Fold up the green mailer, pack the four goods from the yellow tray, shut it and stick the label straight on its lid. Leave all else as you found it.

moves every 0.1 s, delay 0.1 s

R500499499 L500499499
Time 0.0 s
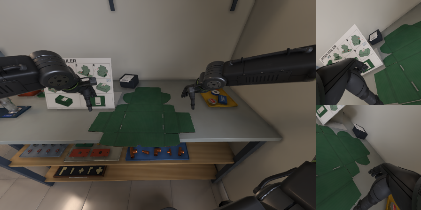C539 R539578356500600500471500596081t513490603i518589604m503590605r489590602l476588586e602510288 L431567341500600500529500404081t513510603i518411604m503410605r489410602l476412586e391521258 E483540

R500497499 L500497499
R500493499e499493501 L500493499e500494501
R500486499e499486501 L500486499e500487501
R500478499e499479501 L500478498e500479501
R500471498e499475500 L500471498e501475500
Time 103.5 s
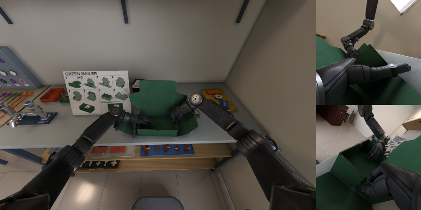C544 R529635356493600500400493504000t512532604i523542605m505543605r491536547l482535542e590591292 L480644348545589500411545503077t588501569i518411604m504410605r490410602l477413586e417603282 E500545

L499506498t502498497
Lt504497495
Lt504497494
Lt504497493
Lt504497494
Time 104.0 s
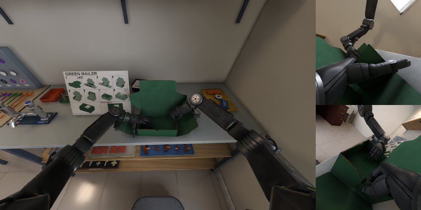C544 R529635356493600500400493505000t512532604i523542605m505543605r491536547l482535542e590591292 L480645348545589500411545503074t593497562i518411604m504410605r490410602l475412586e417603283 E500545

Rt502516494i495491496m500497499 Lt503498494
Rt501507498i498496499m500499500 Lt503498494
Rt500499500i501500500m500501500 Lt503497494
Ri501502501
Rt500499500i500503501m500502500 Lt502498496
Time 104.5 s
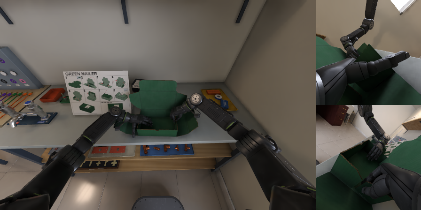C544 R529635356493600500400493504001t512529605i523542606m505543605r491536547l482535542e590591292 L480645348545589500411545503070t598493553i518411604m504410605r490410602l475412586e417603283 E500545

Rt500499500i500503501m500503500 Lt502498495
Rt500496499i500504500m500505500 Lt502497495l501500500
Rt500490499i500512499m500510500r500498503l500499503 Lt502497495
Rt500486500i499513499m500515500r500498505l501498503 Lt502497495
Rt500483501i498519499m500518501r500499504l500499505 Lt502497495
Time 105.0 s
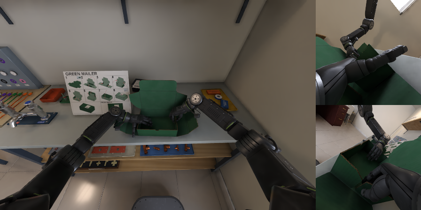C544 R528635356493600500400493504020t512521604i522552606m505554605r492535549l482534545e590591292 L480645349545589500411545503066t601489545i518411604m504410605r490410602l475412586e417603283 E500545

Rt501482500i499520499m500519500r500500503l500499503 Lt502497494
Rt501484500i499519500m500517500r500500503 Lt502497493
Rt500491500r500500504l500500501
Rt500497500i499506500r500500505l501500501
Rr500500505l501500501
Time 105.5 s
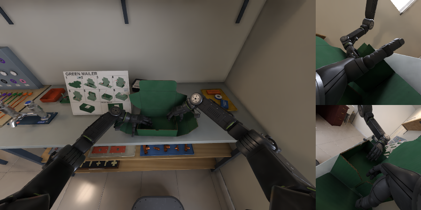C544 R528635356493600501400493504062t512501605i520576606m505576605r492534552l482533548e590591293 L480645349545589500411545503062t603485537i518411604m504410605r490410602l475412586e417603283 E500545

Rt500501500r500500506l501500501
R500502500r500500506l500500502
R500494500r500500506
R500483500
R501473499e509484504
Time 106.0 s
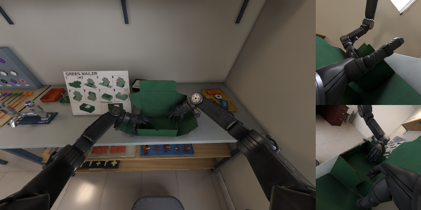C544 R529633356493600500400493504062t512502605i520576606m505577605r492534559l482533550e590590293 L480645349545589500411545503062t603485537i518411604m504410605r490410602l475412586e417603283 E500545

R503465496500502501500r500500498e516478503
R512462488500509503500r500500496e531480490
R522458478501517507500
R530455470502524510500
R533455466502526511500
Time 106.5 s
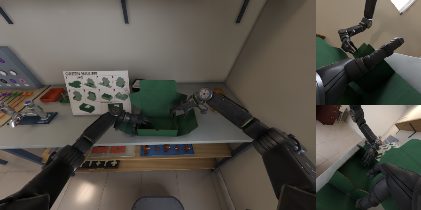C544 R535616350487599504403487520062t512502605i520576606m505577605r492534556l482533550e605582285 L480644348545589500411545503062t603485537i518411604m504410605r490410602l475412586e417603283 E500545

R525466472501520509500
R513481484
hold
hold
hold
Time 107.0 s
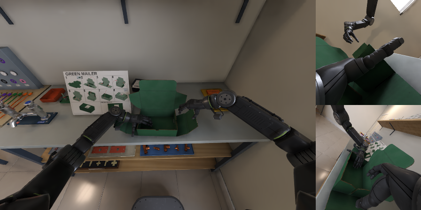C544 R541607343480598508409479537062t512502605i520576606m505577605r492534556l482533550e615578275 L480644349545589500411545503062t603485537i518411604m504410605r490410602l475412586e417603283 E500545

hold
hold
hold
R500500499
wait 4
Rt500498500i500503500m500501500r500499502
Rt500494500i499508500m500505501r499500517l501498508
Rt500490499i498511499m499510500r497517540l500504528
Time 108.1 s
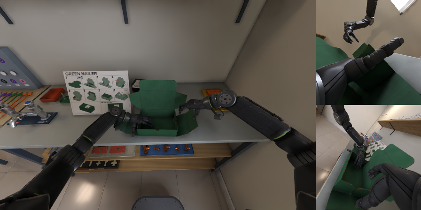C544 R541607343480598507409479537067t512500605i520580606m505578605r492532560l482532552e615578275 L479644349545589500411545503062t603485537i518411604m504410605r490410602l475412586e417603283 E500545

Rt500490499m498511500r498542544l496529540
Ri499505499r499553528l492553528
Rm499504500r500541507
Rr500519499l498525497
Rr500508498l501510496
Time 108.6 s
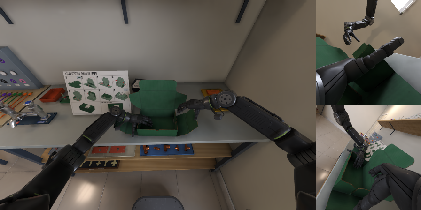C544 R541607343480598507409479537081t512490603i518588605m503589605r490587603l475582589e615578275 L479644349545589500411545503062t603485537i518411604m504410605r490410602l475412586e417603283 E500545

R507501499501502501500t500508501i500496501m500496500r500497499l501498501
R528506497502505504500t500509501i500490501m500490500r500490499
R549511496504508507500i500490500m500489500r500489500
R564514495505511509500t500505500m500496500r500495500l500497501
R565516495505511509500t500504500i500499499m500496500r500497500
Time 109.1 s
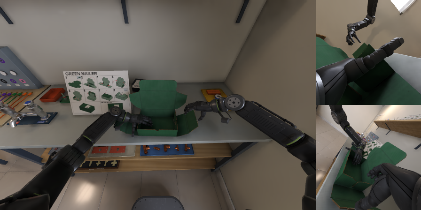C544 R554610342474596513414471543066t512499604i518576605m503579605r490578602l476579590e622576264 L480644349545589500411545503062t603485537i518411604m504410605r490410602l475412586e417603283 E500545

R558519495505511509500t500508501i500499501
R544524496505508509500t500502500i499500500m500499500r500499500 Ll501500501
R525531498505505508500i500499500m500499500
R509537499506502508500m500499500 Ll501500500
R500541500506501508500
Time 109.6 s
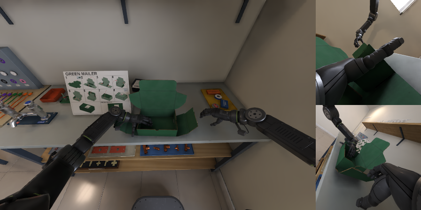C544 R571621342463590523424457549061t512503605i518576606m503577605r490577602l476578590e625577253 L479644349545589500411545503062t603485537i518411604m504410605r490410602l476413586e417603283 E500545

R497536499505501507500i500501500
R497524499
hold
hold
hold
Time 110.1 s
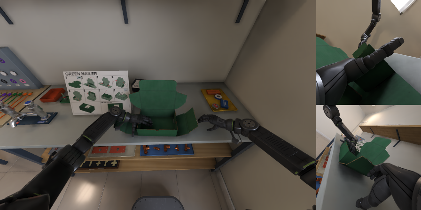C544 R570631342458586527428450547062t512503604i518577606m503577605r490577602l476578590e621585251 L479644349545590500411545503062t603485537i518411604m504410605r490410602l476413586e417603283 E500545

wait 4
R498498500
hold
hold
hold
R487500500501498501500
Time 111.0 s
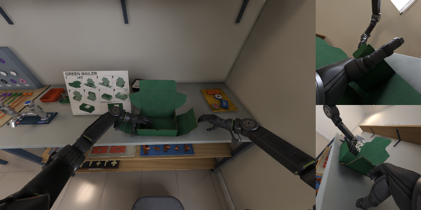C544 R570630342458587527428450547062t512503604i518577606m503577605r490577602l476578590e621585252 L479644349545590500411545503062t603485537i518411604m504410605r490410602l476413586e417603283 E500545

R475500501502497503500
R467498501503495505500
R465494502504495506500
R465491502504494507500
R466489502505494509500e487516510
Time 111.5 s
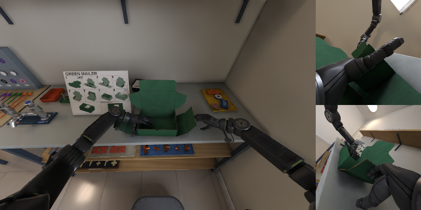C544 R558629343450582528428443541061t512503604i518577606m503577605r490577602l476578590e618591254 L479644349545590500411545503062t603485537i518411604m504410605r490410602l476413586e417603283 E500545

R466490502505493510500
R465491503506493511500
R465493503506493511500
R464494503505493511500
R465497502504493508500
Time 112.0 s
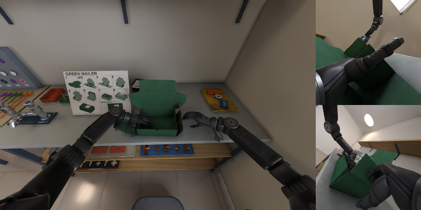C544 R543625344435571528435429528061t512503604i517576606m503577605r490577602l476578590e610600258 L479644349545590500411545503062t603485537i518411604m504410605r490410602l476413586e417603283 E500545

R466500502502494505500
R468502502501494502500e484508516
R470503502500494499500i501501499e487503517
R474503502499494495500e491498519
R478505502497494491500e495493521
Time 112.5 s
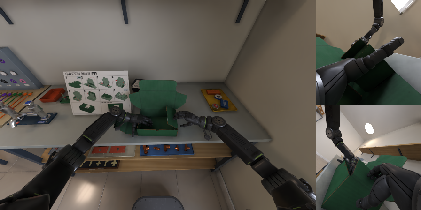C544 R530626345431569523435427521061t512503604i518576605m503577605r490577602l476578590e603604265 L479645349545590500411545503062t603485537i518411604m504410605r490410602l476413586e417603283 E500545

R484506503496493486500e499486524
R489507504495493482500e502480527
R492508504494493478500
R494509504495493478500i499500501m500499500
R496506503496495484500
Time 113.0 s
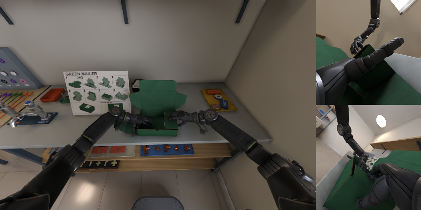C544 R525630346449585511417448518062t512503604i518577605m503577605r490577602l476578590e603596276 L479645349545590500411545503062t603485537i518411604m504410605r490410602l476413586e417603283 E500545

hold
R499501500i500499500
R499500499500500499500m500499500
hold
hold
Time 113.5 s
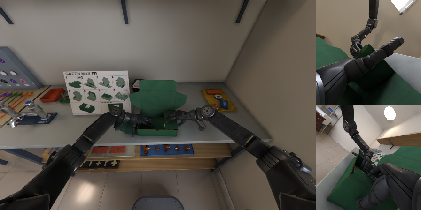C544 R525630346455589509413454517062t512503604i518577605m503577605r490577602l476578590e603594278 L479645349545589500411545503062t603485537i518411604m504410605r490410602l476413586e417603283 E500545

R500503500499499496500t500505500i500495500r500495500l500491501
R500505500499498492500m500500501
R500506501498497489500t500505500i501500500m500500501r500495500l500492501
R501506501498497487500t500505500i500502500m500501500r499500500l500494500
R501506501498496487500t500505500r500501500l500494500
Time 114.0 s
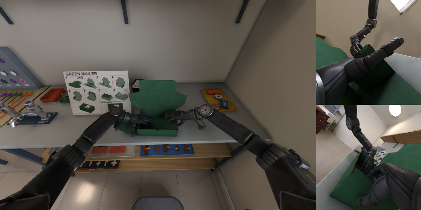C544 R526632347465593506408464515056t513508604i518575605m503577606r490573602l476568592e602592281 L480645349545589500411545503062t603485537i518411604m504410605r490410602l476413586e417603283 E500545

R501507500498496488500t500504500l500495500
R500507500498496489500t500504500l500499500
R501507501498496490500t500504500
R502507501499496490500t500504500
R502506501499497491500
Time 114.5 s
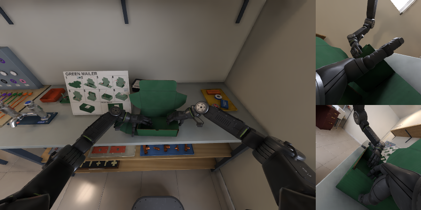C544 R527635347480598502403480510050t513514604i517576605m503578605r490574602l477565591e600589286 L480645349545589500411545503062t603485537i518411604m504410605r490410602l476413586e417603283 E500545

R502506500499497493500t500503500
R502505500499497494500t500503500
R503504500499497495500t500503500
R503503500500498496500t500503500
R503502500t500503500
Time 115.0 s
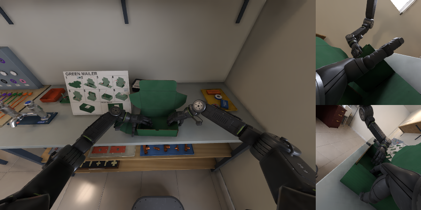C544 R528637347488599500401488506046t513518605i517576605m503578605r490574602l477566591e599588288 L480645349545589500411545503062t603485537i518411604m504410605r490410602l476413586e417603283 E500545

R503502500500499498500
R504502500t500503500
R504502500
R504501500t500503500
R503501500500501499500
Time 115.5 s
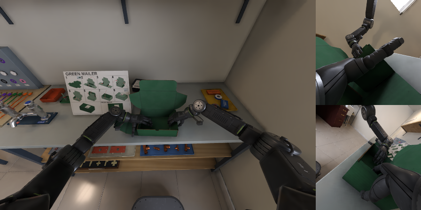C544 R530638347490600500401490505042t513522605i517576605m503578605r490574602l477567591e599588288 L480645349545589500411545503062t603485537i518411604m504410605r490410602l476413586e417603283 E500545

Rt499503500
R502500500l500498500
Rt500503500
Rt500502500
hold
Rt500501500
Rt500501500
Rt500502500
Rt500502500
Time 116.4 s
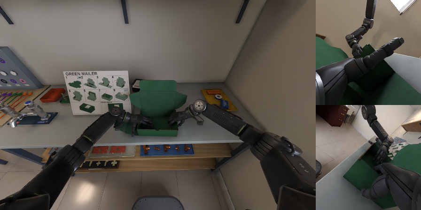C544 R531638347491600501401491505036t513528604i517576605m503578605r490575602l477569591e599587288 L480645349545589500411545503062t603485537i518411604m504410605r490410602l476413586e417603283 E500545

Rt500502500
Rt500503500
hold
Rt500503500
Rt500503500
hold
R500499500t500503500
Rt500505498i500496500m500498500r500499500l500504501
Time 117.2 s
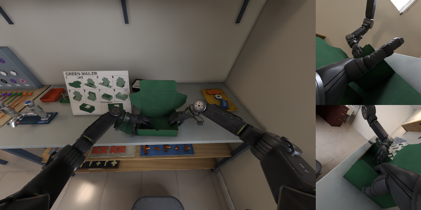C544 R531638347491600501401491505033t513532605i517576605m503578605r490575602l477569591e599587288 L480645349545589500411545503062t603485537i518411604m504410605r490410602l476413586e417603283 E500545

R499499500t502519491i500487500m500493500r500497500
Rt504531481i500480499m500489499r500495500
Rt505532479i500479498m500489499r500493500l500499500
Rt505531480i499480497m500491498r500493500
Rt504527484i499481497m500492499r500493499
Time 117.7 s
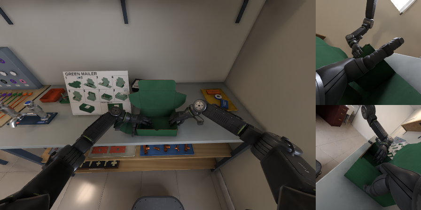C544 R531638347491600501401491505018t513540601i518570606m503571605r490571602l477572592e598587288 L479645349545590500411545503062t603485537i518411604m504410605r490410602l476413586e417603283 E500545

Rt504526484r500493499l500498500
Rr500493499
Rl500498500
R498499499r500495500
Rr500496500
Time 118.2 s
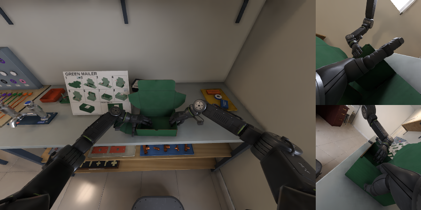C544 R531638347492600501400492505016t513540602i517568605m503569605r489569602l477570592e599587288 L479645349545590500411545503062t603485537i518411604m504410605r490410602l476413586e417603283 E500545

R499499499t504525484l499501500
Rr501495499
Rt504524485
R498499500l500499500
Rl500498500
hold
Rl500501500
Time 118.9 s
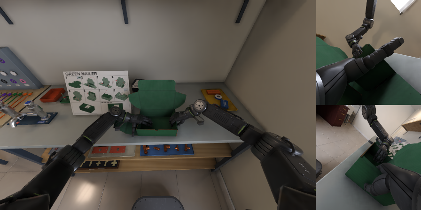C544 R531638347491600501400491505015t513541601i517568605m503569605r490569602l477571592e599587288 L479645349545589500411545503062t603485537i518411604m504410605r490410602l476413586e417603283 E500545

Rt503523486
R499499499
Rl500499500
Rl500498501
hold
Rt503522487
R499499500m501495498
Rt504524486i500482496m501492498r500494499l501500500
R500499500500500503500t504525486
R500499500500500506500r500494499
R501499500500501508500t503525486m500494499l500499500
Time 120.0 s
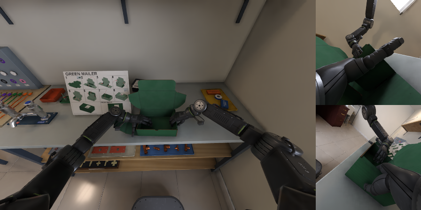C544 R531638347489599500401489505014t513540602i518567605m504568605r490567602l478571592e599588287 L480645348545589500411545503062t603485537i518411604m504410605r490410602l476413586e417603283 E500545

R501498500500501509500
R501498500500501510500t503526485
R501498500500501510500t504526484i499484497
R501498500500501508500t504527484m500496499l499497501
Rt504528483i499486497r500495500
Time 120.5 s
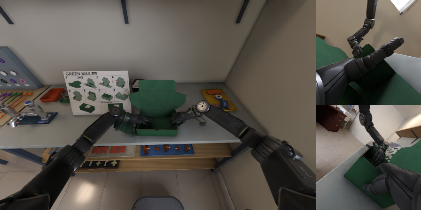C544 R531638347479598500402479504014t513539603i517565605m504566605r490566601l478573591e600590285 L480645348545589500411545503062t603485537i518411604m504410605r490410602l476413586e417603283 E500545

R501498500501502504500r500496500
Ri500486497r500497500
Rr500498500
hold
hold
R500499500499502497500t503525486i499488497m500498499l500498500
